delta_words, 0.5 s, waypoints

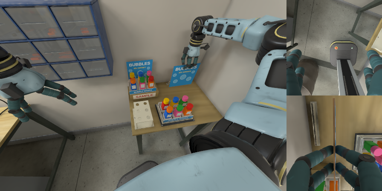R 280 343 543, 2 100 2, 17 2 -99, 0, tips 19 -6 130, 19 8 131, -19 8 131, -19 -6 130. L -305 260 180, 0 100 0, 89 0 46, 112, tips 19 66 131, 19 -66 131, -19 -66 131, -19 66 131. Base. Camera 576, 0 76 65, 100 0 0

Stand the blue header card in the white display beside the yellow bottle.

R left 75 up 11 near 118 tipaway 1 tipright 2t500503499i500491496m500490496r500506497 L right 0 tipaway 0 B500500500
